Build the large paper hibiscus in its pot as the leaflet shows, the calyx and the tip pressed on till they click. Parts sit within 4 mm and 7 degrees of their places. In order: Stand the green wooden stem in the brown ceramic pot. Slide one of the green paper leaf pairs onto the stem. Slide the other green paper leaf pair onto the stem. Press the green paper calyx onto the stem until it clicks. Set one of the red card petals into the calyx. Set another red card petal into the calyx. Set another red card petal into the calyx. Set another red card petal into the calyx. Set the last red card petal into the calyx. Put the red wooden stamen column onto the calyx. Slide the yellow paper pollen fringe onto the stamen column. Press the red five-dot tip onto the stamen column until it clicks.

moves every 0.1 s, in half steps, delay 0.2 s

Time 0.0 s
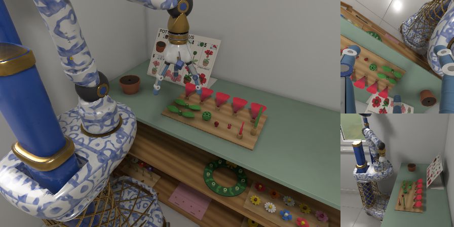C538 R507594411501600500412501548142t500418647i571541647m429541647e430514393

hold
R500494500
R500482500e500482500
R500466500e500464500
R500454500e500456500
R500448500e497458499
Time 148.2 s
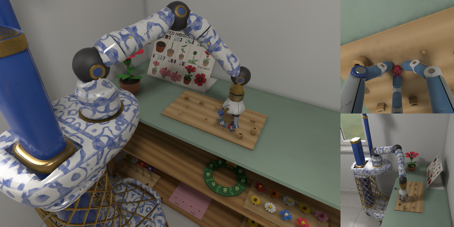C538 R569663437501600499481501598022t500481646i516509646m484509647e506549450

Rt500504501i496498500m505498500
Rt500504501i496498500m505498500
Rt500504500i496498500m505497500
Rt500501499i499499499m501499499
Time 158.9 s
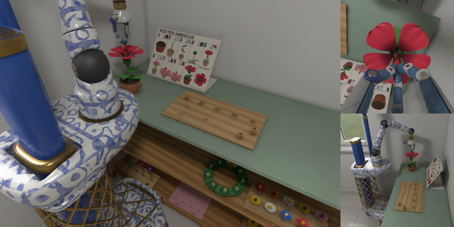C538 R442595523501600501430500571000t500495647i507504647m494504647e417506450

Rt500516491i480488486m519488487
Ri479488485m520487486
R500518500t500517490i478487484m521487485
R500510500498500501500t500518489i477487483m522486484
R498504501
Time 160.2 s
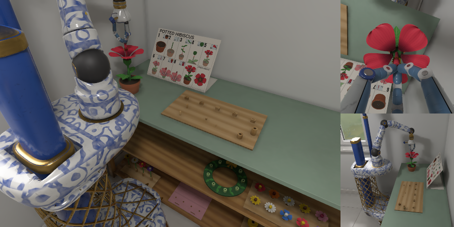C538 R442594523500600500430500571013t500485646i512507646m488507646e417506449

Rm498501500
R500502500
R500508500
R500516500
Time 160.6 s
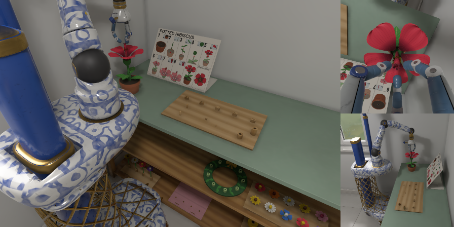C538 R442594523501600500430500571027t500479646i519511646m482511647e417506449

R500520500
R500518500
R500514500
R502510499
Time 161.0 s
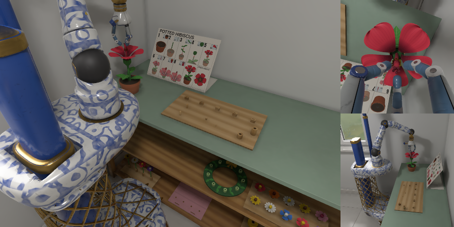C538 R442598523501600500430500571027t500479646i519511646m481511647e417507451

hold
R500502500
Rm501499499
Rt500504500i496498500m505497499
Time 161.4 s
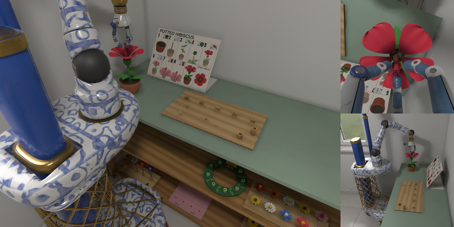C538 R442600523500600500430500571027t500479646i519511646m481511647e417507451

Rm504498500
Rt500504500m504498500
Rt500504500i496498500m504498500
Rt500504500i496498500m504498500
Rt500504500i496498500m504498500
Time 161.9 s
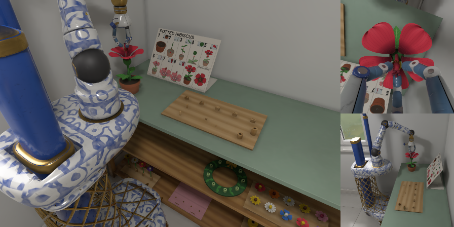C538 R442600523500600500430500571018t500483646i515509646m486508646e417507451

Rt500504500i496498500m504498500
Rt500499500i496497500m500499500
Rt500499500i498499500m499500500
Rt500504498i496498497m505497497
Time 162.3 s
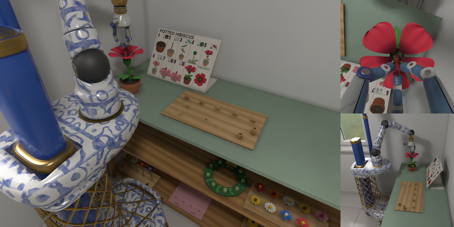C538 R442600523500600500430500571011t500487647i511507647m489507647e417507451

Rt500508497i494497496m510495495
Rt500507497i496497497m508496496
Ri494496497m508495496
hold
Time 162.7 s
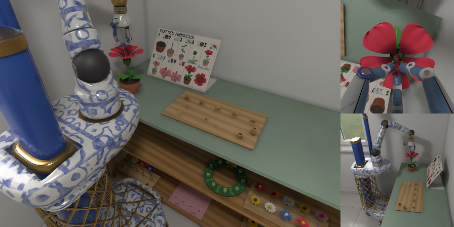C538 R442600523500600500430500571009t500487646i511506646m490507646e417507451

hold
R500492500
R500488500
R500490500
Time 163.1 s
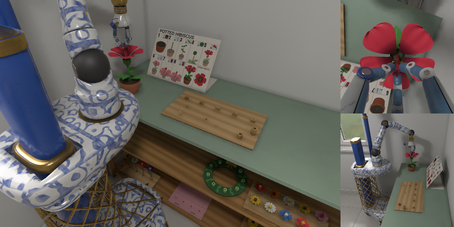C538 R442599523501600500430500571009t500487646i511506646m490507646e417507451

R500496500
hold
hold
R503504501499500498500m506494496
R503508501
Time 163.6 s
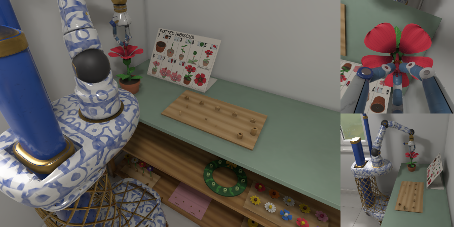C538 R442598523501600500430500571009t500487646i511506646m490507646e417506450

R503508501497500499500
R502506499t500505498i495497497m505496497
Rt500502499i498499499m502499499
Rt500499500i501500500m500501500
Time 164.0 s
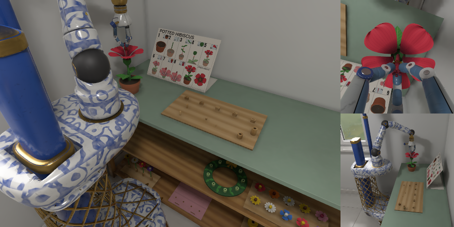C538 R443600523502600499430502571009t500487646i510506646m490506646e417507452

Rt500499500i501501500m499501500
Rt500498500i502501500m498501500
R500500500t500498500i502501500m498501500
Rt500494500i505503500m495503500
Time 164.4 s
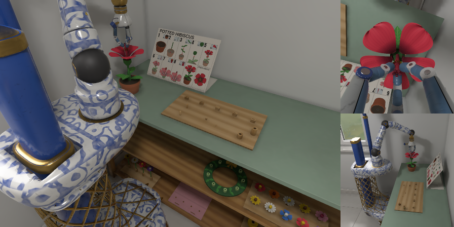C538 R443600523502600499430502571012t500486647i512507646m488507647e417507452

Rt500494500i506503500m494503500
Ri505503500
hold
hold
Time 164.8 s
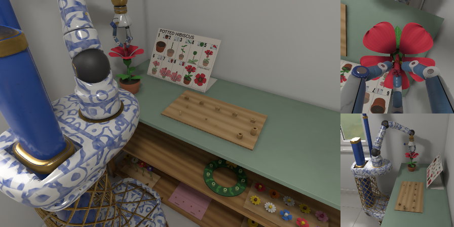C538 R443600523502600499430502571024t500479647i517510646m483510647e417507452

R500494500
R500488500
R500482500
R500476500e497496492
R500470500e498494490
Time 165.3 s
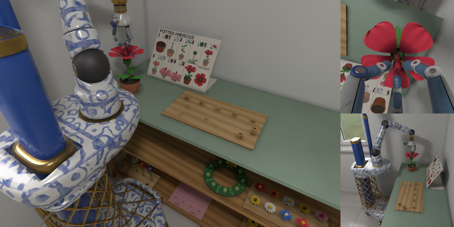C538 R443599523502600499430502571027t500479647i518511646m482511647e417507451

R500466500e502494489
R502472499
R500482500
R500492500
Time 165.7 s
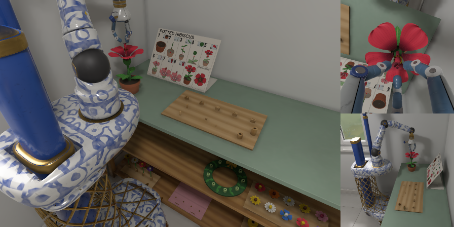C538 R443591523502600499430502571027t500479647i518511646m482511647e417506449

R500498500
hold
hold
hold
R499482498t500497500i503501500m497501500
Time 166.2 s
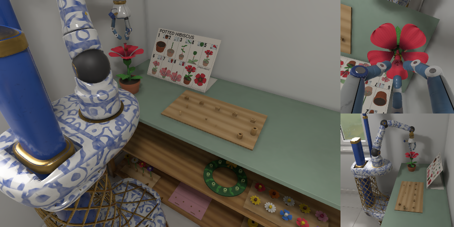C538 R443590523502600499430502571027t500479647i518511646m482511647e417506449

R499462492t500491500i507504500m492504500
R498454473t500486500i512507500m488507500
R497452452t500486500i513508500m488507500
R495458440m491505500
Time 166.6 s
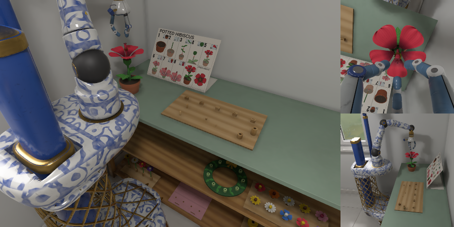C538 R442585521502600499430502571036t500473647i522513646m477513647e418504447

R493468436i505503500
R496478448
R498486465
R498494484
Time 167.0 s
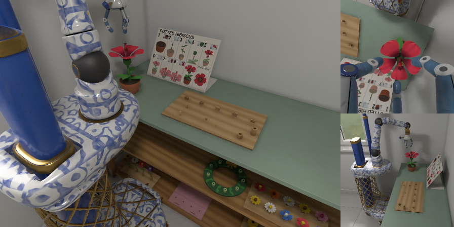C538 R441576508502600500430501571061t500462647i533519646m467519647e426495430

hold
hold
hold
hold
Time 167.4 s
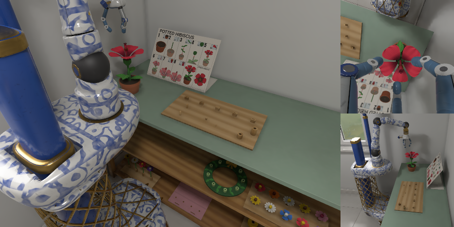C538 R441575506502600499430502571061t500462647i533519646m467519647e427495427

hold
hold
hold
hold
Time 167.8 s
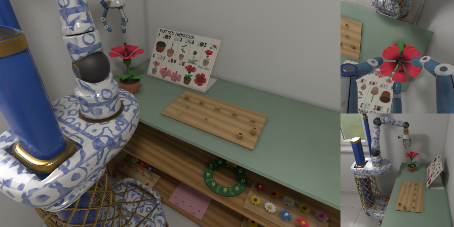C538 R441575506502600499430502571061t500462647i533519646m467519647e427495428

hold
hold
hold
hold
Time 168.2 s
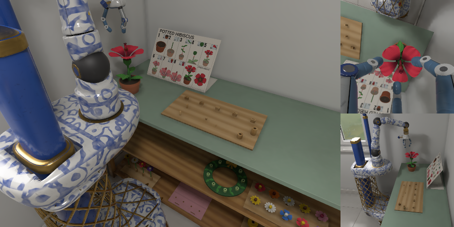C538 R441575506502600499430502571061t500462647i533519646m467519647e427495428

done
